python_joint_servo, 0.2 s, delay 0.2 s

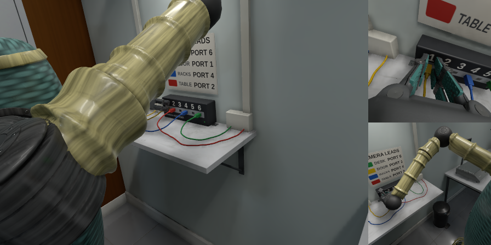R joints 114 -13 62 101 46 81 125, 701 337 73, 90 6 -42, 7 -100 -1, 17. Torso joints 559. Camera 41 -528 400, 62 69 -36, 71 -69 -11
arm.servo_j([1.994, -0.219, 1.081, 1.763, 0.795, 1.414, 2.183])
arm.gripper.move(0.017)
torso.move(0.559)

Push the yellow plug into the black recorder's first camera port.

arm.servo_j([1.998, -0.219, 1.086, 1.770, 0.800, 1.422, 2.184])
arm.gripper.move(0.028)
